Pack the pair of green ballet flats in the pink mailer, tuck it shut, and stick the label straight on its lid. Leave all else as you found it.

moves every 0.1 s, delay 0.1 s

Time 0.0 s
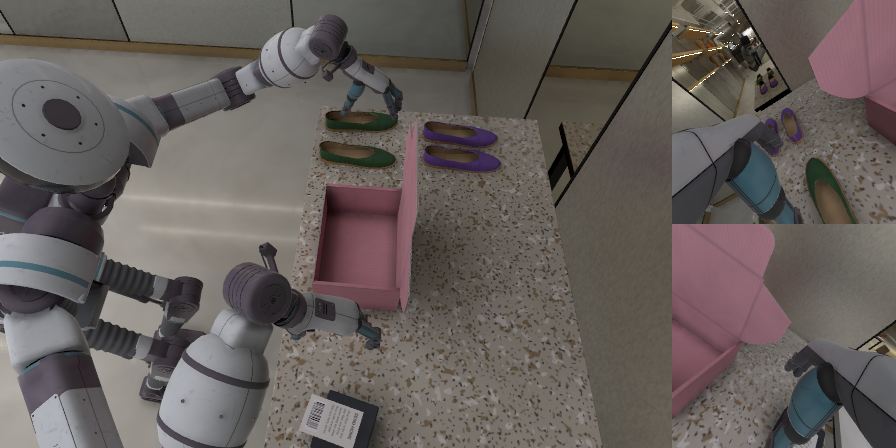C556 R498724334501600500600499497119t521486652i530630654m506630655e422718243 L524738503500600500400500504119t522514652i530370654m506370654e419754547

hold
R500498500 L500498500
R500494500e500498501 L500494500e499494500
R500489500e500494502 L500489500e499489500
R499484500e499488502 L499484500e498483501
R499481500e499485502 L499481500e498480500
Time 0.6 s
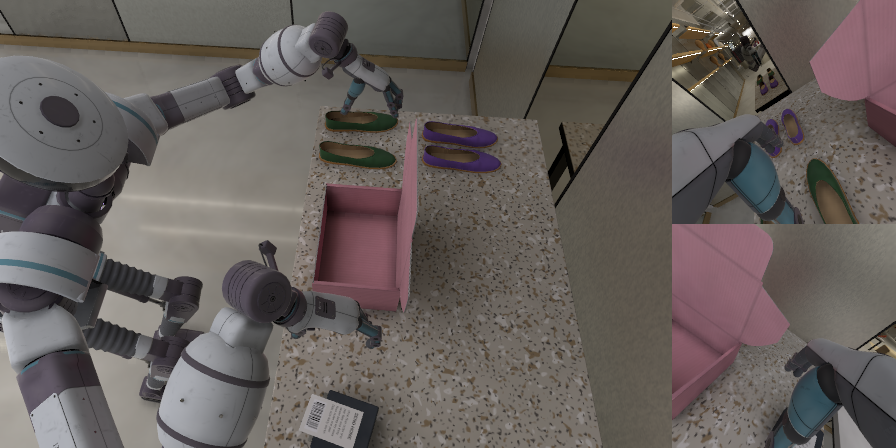C556 R499721334501600500600499497119t521486652i530630654m506630655e422717243 L524736503500600500400500504119t522514652i530370654m506370654e419751547

R500476500e499480502 L500475500e499476500
R500472500e500478503 L500472500500500499500e501474499
R500472500500500499500e501478503 L500472500e501475499
R500474500e500479502 L500474500e500476499
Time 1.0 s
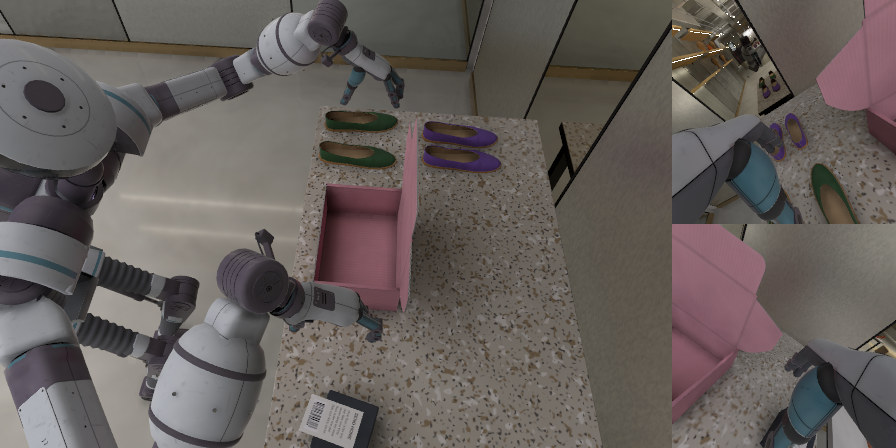C556 R498713334501600500600499497119t521486652i530630654m506630655e422709244 L524728503500600500400500504119t522514652i530370654m506370654e419742547

R500476500e499478502 L500475500e501476499
R500478500e499479501 L500478500e500477499
R500479500e499480501 L500480500e499479499
R500478500e499479501 L500479500e499479499
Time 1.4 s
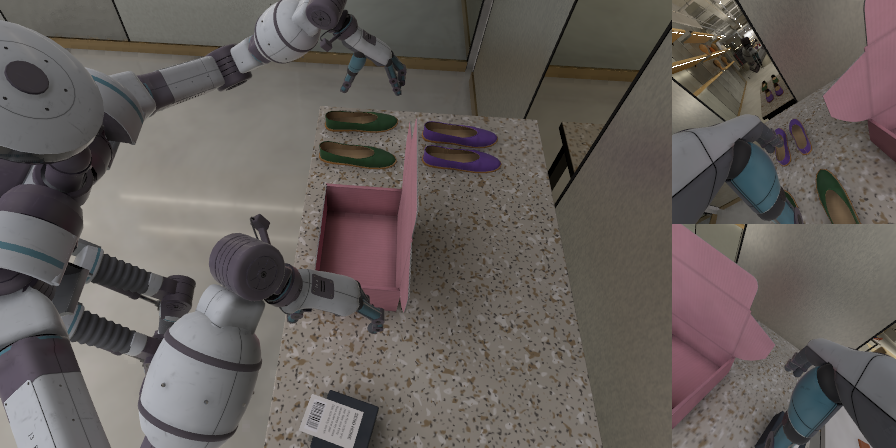C556 R498702334501600500600499497119t521486652i530630654m506630655e422700245 L524716503500600500400500504119t522514652i530370654m506370654e419732547

R500478500e499478501 L500478500e499478499
R500477500e499478501 L500476500e500477499
R500478500e498478501 L500477500e499477499
R500476500e498477501 L500476500e499476499
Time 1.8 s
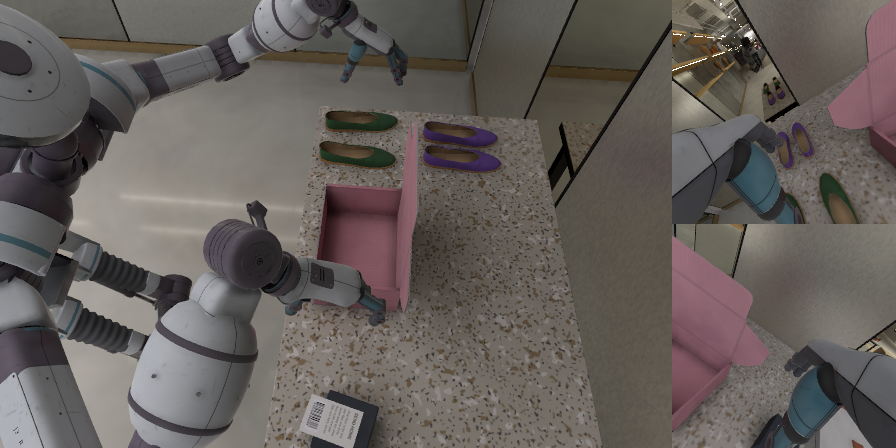C556 R498694334501600500600499497119t521486652i530630654m506630655e421692245 L524708503500600500400500504119t522514652i530370654m506370654e419723546

R500478500e497477501 L500478500e498477499
R499477500e497476501 L500477500e498476499
R499476500e497476501 L500476500e498476499
R500477500e496476501 L500477500e497476499
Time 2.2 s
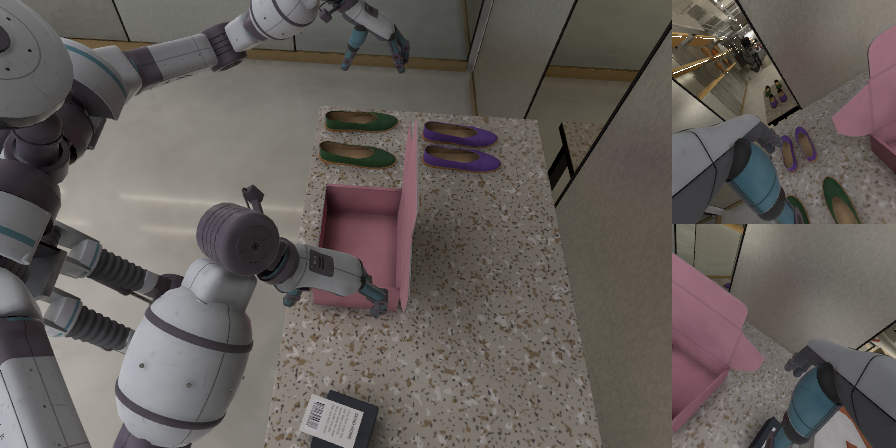C556 R498683334501600500600499497119t521486652i530630654m506630655e420682246 L524697503500600500400500504119t522514652i530370654m506370654e419714546

R500477501e496475501 L500476500500500499500e497476499
R500479500e495476501 L500478500e496477499
R499477500500500499500e494476501 L499478500e496477498
R500479500e493475501 L499479500e496476498
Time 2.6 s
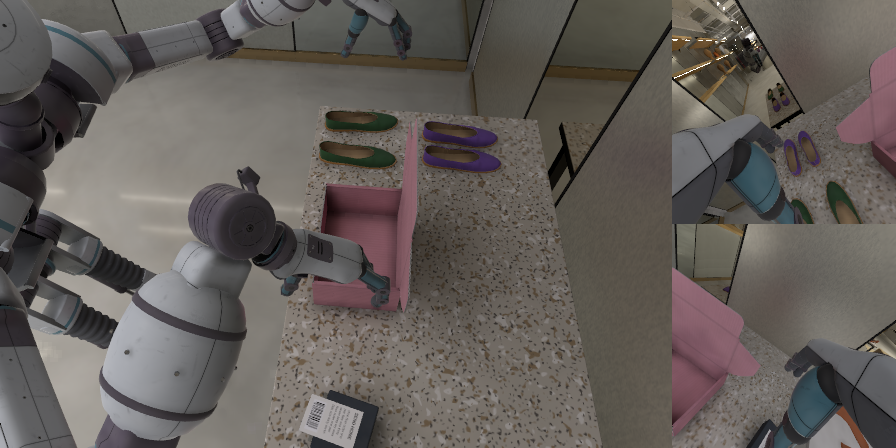C556 R498673334502600500600498497119t521486652i530630654m506630655e419672246 L524688503501600500400501504119t522514652i530370654m506370654e418704546

R500478500e493474501 L500477500e496474497
R500480500e492474502 L500480500e495475497
R500481500e491474502 L500481500e494475496
R500485499500500501500e490475502 L500486500500500501500e492476496
